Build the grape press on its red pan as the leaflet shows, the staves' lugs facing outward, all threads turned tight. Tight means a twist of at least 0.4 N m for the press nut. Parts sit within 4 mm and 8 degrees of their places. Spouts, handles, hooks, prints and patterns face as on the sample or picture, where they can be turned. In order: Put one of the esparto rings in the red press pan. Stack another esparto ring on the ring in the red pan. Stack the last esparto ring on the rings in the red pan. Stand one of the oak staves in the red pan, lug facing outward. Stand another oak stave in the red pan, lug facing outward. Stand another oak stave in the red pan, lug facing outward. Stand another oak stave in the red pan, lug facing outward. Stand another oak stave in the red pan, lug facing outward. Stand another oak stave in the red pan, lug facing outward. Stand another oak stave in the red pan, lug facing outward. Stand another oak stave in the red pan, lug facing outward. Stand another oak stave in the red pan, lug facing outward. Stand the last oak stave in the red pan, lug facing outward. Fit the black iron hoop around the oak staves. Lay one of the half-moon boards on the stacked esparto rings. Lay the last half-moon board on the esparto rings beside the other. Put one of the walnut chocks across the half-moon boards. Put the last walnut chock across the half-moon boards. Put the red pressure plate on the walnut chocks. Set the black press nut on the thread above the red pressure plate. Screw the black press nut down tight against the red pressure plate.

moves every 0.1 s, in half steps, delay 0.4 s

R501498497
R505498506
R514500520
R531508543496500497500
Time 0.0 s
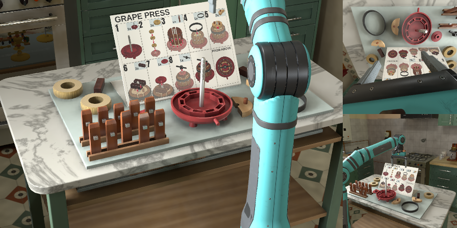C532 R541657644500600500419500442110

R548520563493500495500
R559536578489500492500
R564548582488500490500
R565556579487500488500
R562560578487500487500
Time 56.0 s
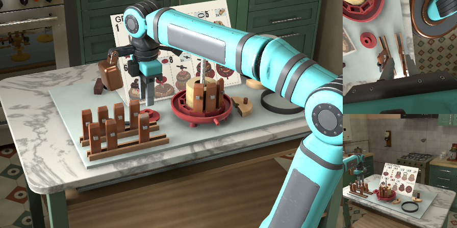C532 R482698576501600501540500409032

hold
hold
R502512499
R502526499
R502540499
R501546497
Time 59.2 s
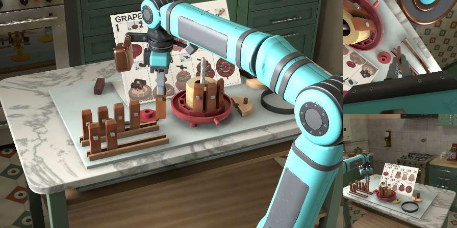C532 R493697589500600500488500401010

R539494541500544500500
R539496541502542499500
R537502537502542499500
R533508535502538499500
R528514528500532500500
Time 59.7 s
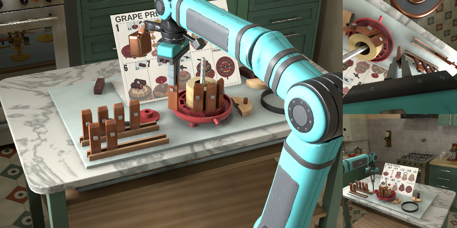C532 R502695599500600500454500411010

R522520520500524500500
R514520511500514500500
R506516504
hold
hold
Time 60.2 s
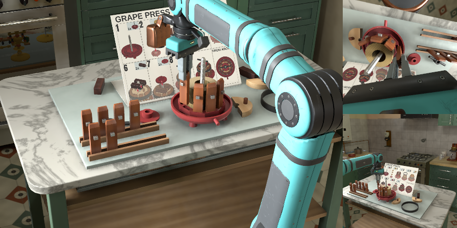C532 R510696608500600500429500430010

R501498497
hold
hold
R502498499
R500500500
R500504500
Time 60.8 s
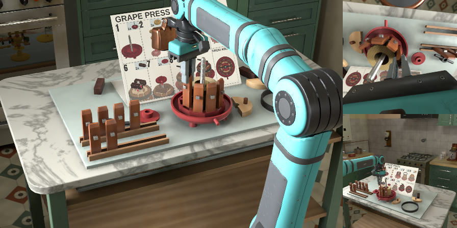C532 R511700610500600500425500434010

R500508500
R501510497
R501510497
R501512497
R502512499
R502512499
R501510497
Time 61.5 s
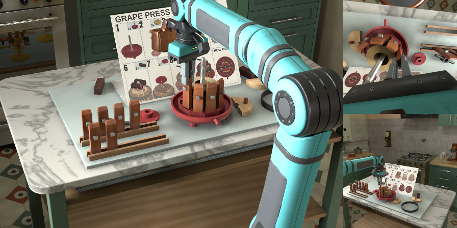C532 R511701610500600500425500434010

R501508497
R501504497502500499522
hold
hold
hold
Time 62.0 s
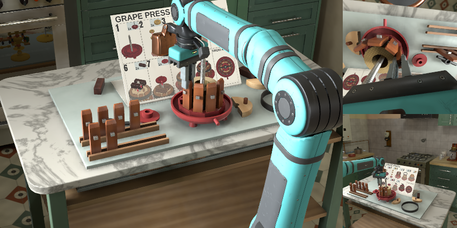C532 R511704610500600500425500434010

hold
hold
hold
hold
R500480500
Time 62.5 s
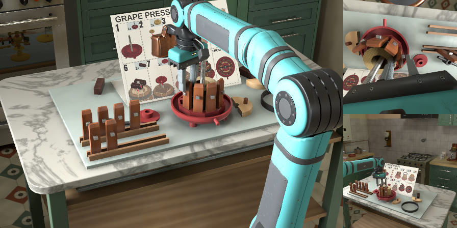C532 R511705610501600500425501434032

R496462497
R479444490500490500500
R458440479500478500500
R437452469500468500500
R423470463500462500500
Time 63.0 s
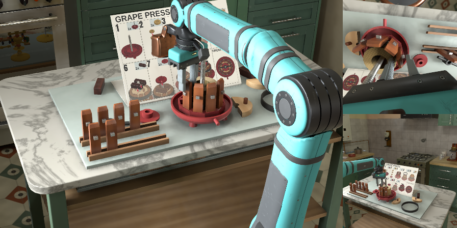C532 R511704610501600500425501434032

R418484461498458501500
R415492460498456501500
R415496460498456501500
R415498460501456502500
R415500460501456502500
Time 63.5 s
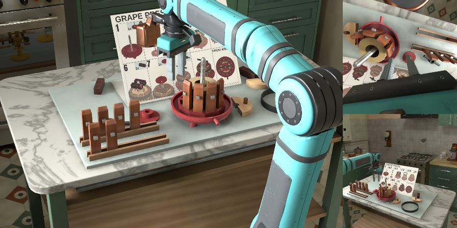C532 R501694605501600501437501422032

R415500460499456503500
R415502460498456501500
R416504462498458501500
R416504462500458500500
R415504460499456503500
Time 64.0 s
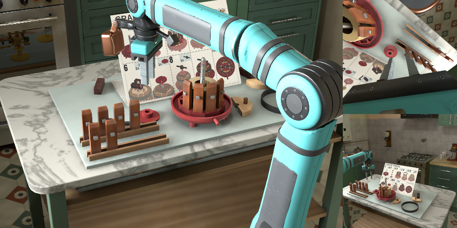C532 R481693597501600501468501405032

R415508460499456503500
R416512462498456501500
R421516464500460500500
R430520468500464500500
R449524474499474503500
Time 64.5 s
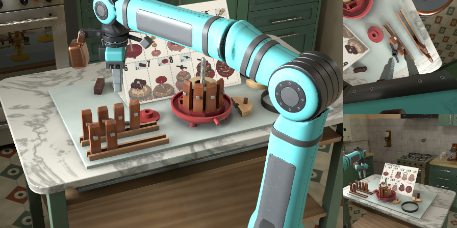C532 R461694588501600501502501400032

R467526483499482503500
R485522492
R496512496
hold
R502498499500500500500
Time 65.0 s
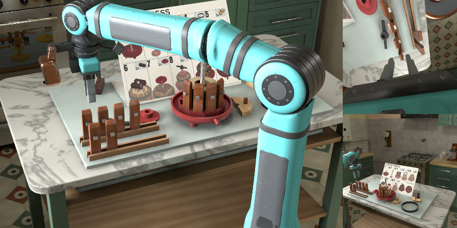C532 R444698580501600501533501405032

hold
hold
hold
hold
R504498500
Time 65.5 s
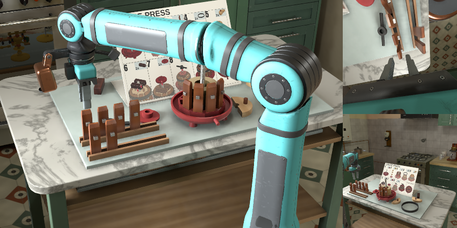C532 R442701579500600500536500407032

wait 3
R503510501
R503524501500498500500
R502540499
R502546499
R502540499
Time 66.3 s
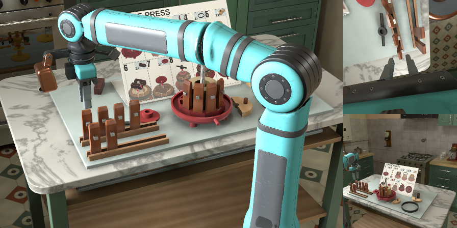C532 R442701579500600500536500407032

R504528498
R502514499
hold
R502500499
R502498499500500500468
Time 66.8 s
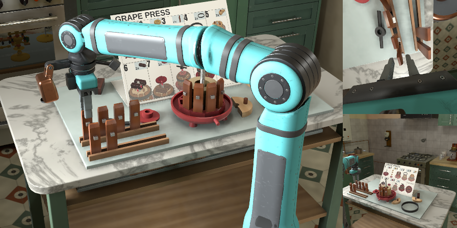C532 R442710579500600500537500407032

hold
R502498499
hold
R504496498
R504478498
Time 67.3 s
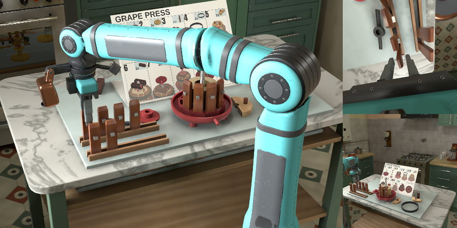C532 R442712579500600500537500407022

R504460504
R507450528500512500500
R513454552500526500500
R520466562500538500500
R525476554501542502500
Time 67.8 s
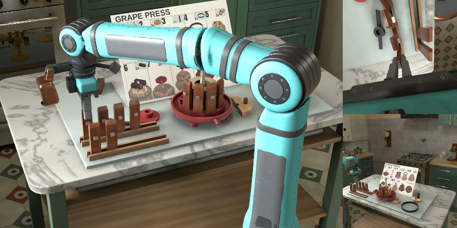C532 R442710579500600500537500407010

R531482543501544502500
R531484536500544500500
R534486532500546500500
R533490530502546499500
R535490529502546499500
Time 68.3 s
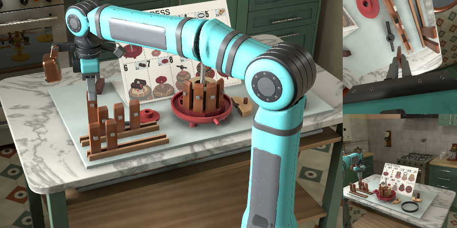C532 R445702590500600500514500401010

R534490528502544499500
R536492527500544500500
R537492524500544500500
R539492523500544500500
R539492523500546500500
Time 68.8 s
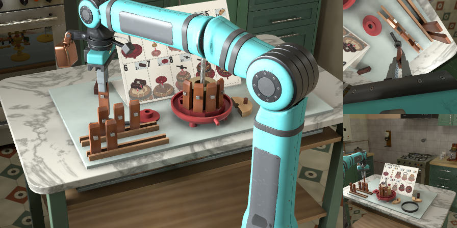C532 R453700598500600500477500403010

R539494523502546499500
R539494523502546499500
R539494520502544499500
R539494520500544500500
R541496519500544500500
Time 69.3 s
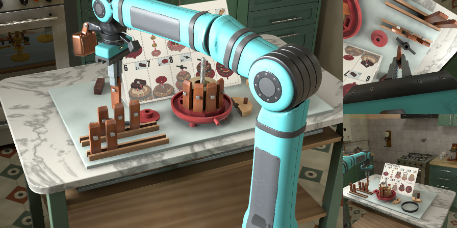C532 R461698604500600500444500417010

R542496521500544500500
R541496519500544500500
R541496519500546500500
R543498519500546500500
R544498520502546499500
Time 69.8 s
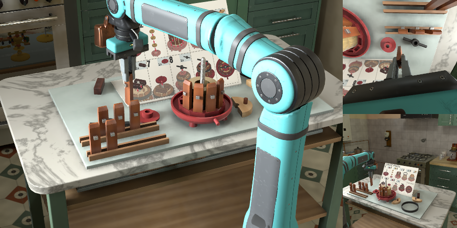C532 R470698609500600500418500443010

R546496519502544499500
R546496519502544499500
R546498519500544500500
R548498520500546500500
R548498520499544498500
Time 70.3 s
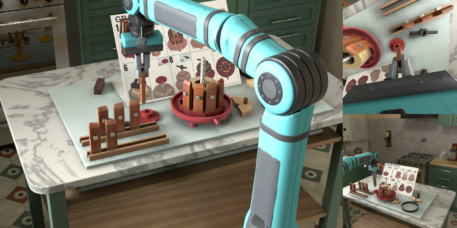C532 R480698614500600500403500476010

R551498521499544498500
R554500522500544500500
R556502523500546500500
R561502523502544499500
R562504525502540499500
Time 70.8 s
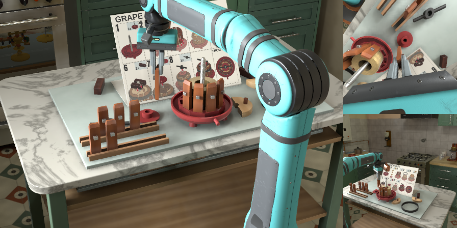C532 R491697619500600500401500512010

R558506522500530500500
R552506519500522500500
R536504513
R521500507
hold
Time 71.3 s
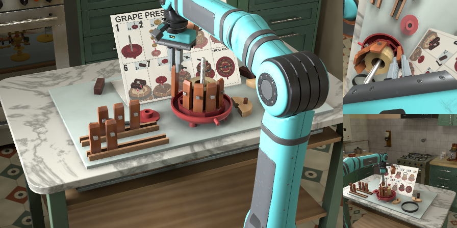C532 R504698625500600500411500545010

R504498498
hold
R501498497500502500500
hold
hold
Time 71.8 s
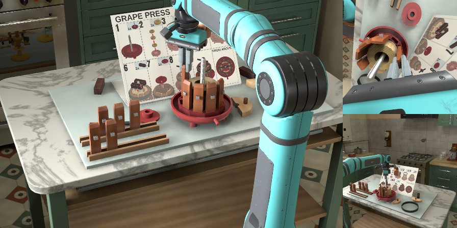C532 R510700627500600500414500551010

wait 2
R500500496
R500506496
R500510496
R499512498
R500510500
R502512499
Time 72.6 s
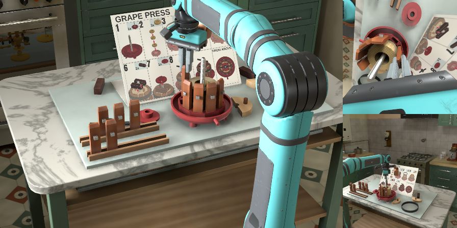C532 R510700627500600500415500552010

R502512499
R501512497
R501508497
R501506497
R502502499500500500522
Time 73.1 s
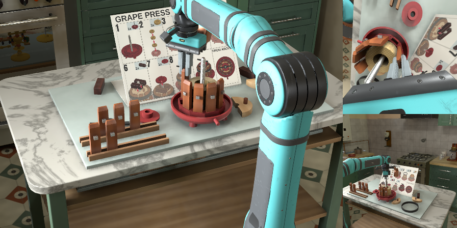C532 R510703627500600499415500552010

hold
hold
hold
hold
hold
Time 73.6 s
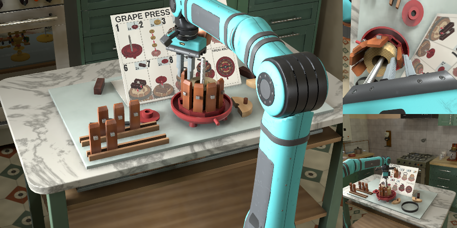C532 R510705627500600500415500552031

hold
hold
R498498496
hold
R498498496
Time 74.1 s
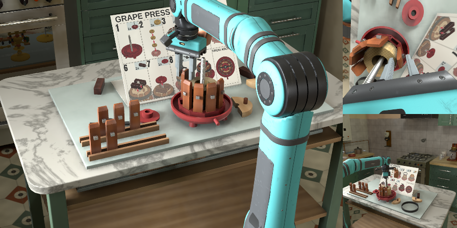C532 R510705627500600500415500552032

hold
hold
R501480497
R497460495
R483440475500506500500
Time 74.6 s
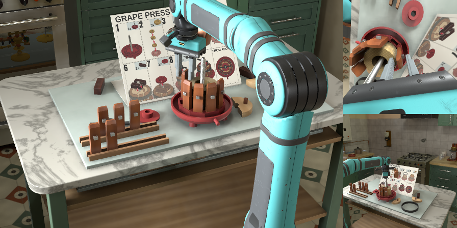C532 R510705627500600500415500552032

R462438452500512500500
R442450426500522500500
R428470411500526500500
R421486401500528500500
R418494400500528500500
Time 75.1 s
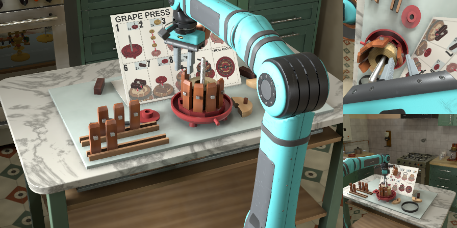C532 R508698625500600500416500554032

R418498400500530500500
R418502400498530501500
R418504400498530501500
R418504400499530503500
R418506400499530503500
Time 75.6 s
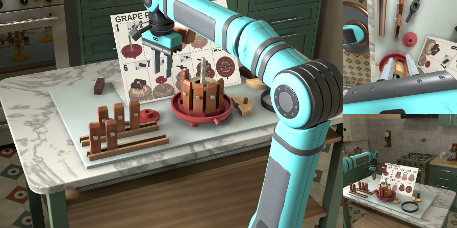C532 R491693604501600501429500570032

R419512402498528501500
R424518408498526501500
R433524417498524501500
R451528439499518503500
R469528460498512501500
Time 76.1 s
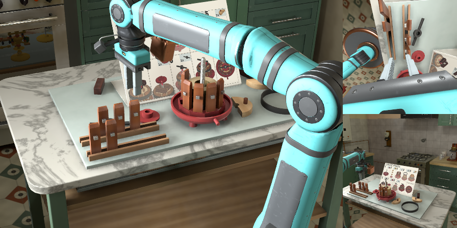C532 R472694582501600501448500585032

R486524480
R495514491
R501506497
R502500499
hold
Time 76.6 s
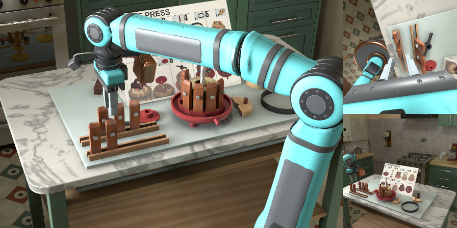C532 R460700567501600500461500592032

hold
hold
hold
R503498501
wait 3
R502512499
R502526499
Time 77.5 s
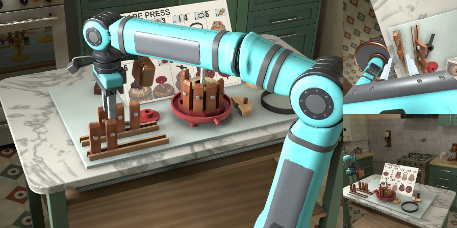C532 R459701566501600500461500592032

R502540499
R502544499
R504540498
R502530499
R502514499
R502506499
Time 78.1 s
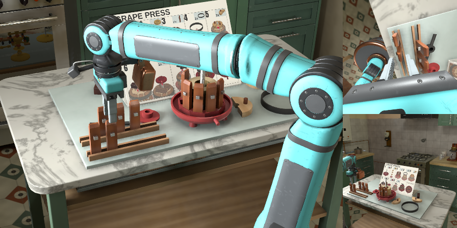C532 R459705567501600500461500592032

hold
hold
R502498499500500500468
hold
hold
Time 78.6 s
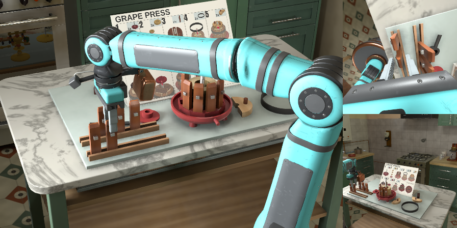C532 R460712567501600500461501592032

hold
R502494499
R502478499
R505458502
R524436517501494502500
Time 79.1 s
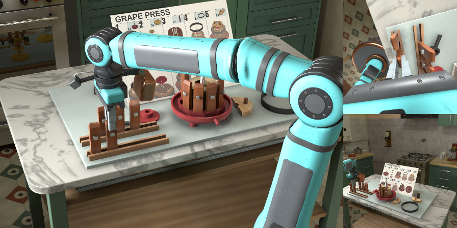C532 R460712567501600500461501592010

R545422536500486500500
R562420552500474500500
R567424558500464500500
R565434557500458500500
R558442553502456499500
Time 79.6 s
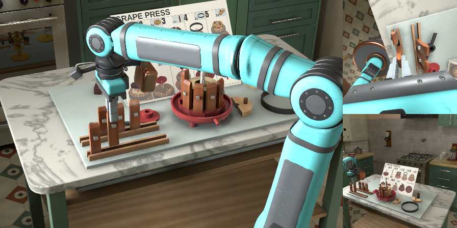C532 R462704569500600500459500591010

R552452550501456497500
R549458549501454497500
R547462548502454499500
R545464545502456499500
R542468544502456499500
